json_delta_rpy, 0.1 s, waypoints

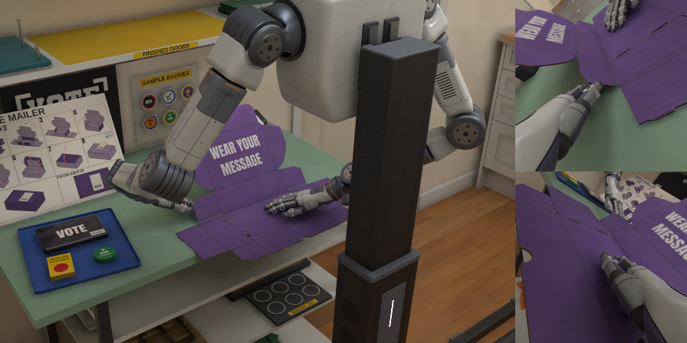R 243 -66 783, 15 21 -97, 68 69 25, 30, tips 55 104 74, 27 143 97, 5 154 101, -17 145 97, -40 122 86. L 428 268 816, 0 -4 -100, -13 99 -4, 30, tips 57 -104 74, 27 -143 97, 5 -153 102, -18 -145 97, -39 -121 88. Base. Camera -900 934 1766, 71 -53 -47, -59 -80 0

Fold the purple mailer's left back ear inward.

{"right": {"position": {"x": -9.4, "y": -6.1, "z": -18.5}, "rotation": {"roll": -3.4, "pitch": 4.7, "yaw": 0.1}, "grip": 0.15, "thumb": {"thumb_x": 0.8, "thumb_y": 0.5, "thumb_z": 0.1}, "index": {"index_x": -1.0, "index_y": -2.1, "index_z": 3.1}, "middle": {"middle_x": -2.3, "middle_y": -29.4, "middle_z": 22.6}, "ring": {"ring_x": 1.5, "ring_y": -14.1, "ring_z": 12.6}, "little": {"little_x": 0.1, "little_y": -0.6, "little_z": 0.2}}, "left": {"position": {"x": -52.0, "y": 3.6, "z": 31.1}, "rotation": {"roll": 5.8, "pitch": 6.1, "yaw": -0.2}, "thumb": {"thumb_x": -2.0, "thumb_y": -0.5, "thumb_z": 0.0}, "index": {"index_x": 0.0, "index_y": 0.2, "index_z": 0.1}, "middle": {"middle_x": -0.2, "middle_y": 0.2, "middle_z": 0.3}, "ring": {"ring_x": 0.3, "ring_y": 0.4, "ring_z": 0.6}, "little": {"little_x": -0.5, "little_y": -2.0, "little_z": -2.8}}, "base": {"forward": -0.2, "left": 0.3, "turn_left": 0.0}}
